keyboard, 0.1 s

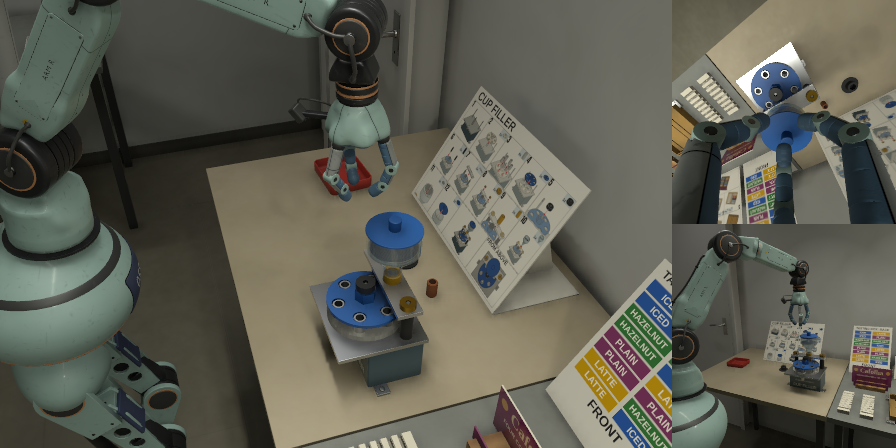R 25 574 819, 1 100 -1, 72 0 70, 34, tips 0 -25 146, 21 12 146, -21 12 146. Base. Camera 1727, -1 62 78, 100 2 0

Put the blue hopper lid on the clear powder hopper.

> a15 r6 w3 z36 thumb 0 -1 0 index 1 1 0 middle -1 0 0
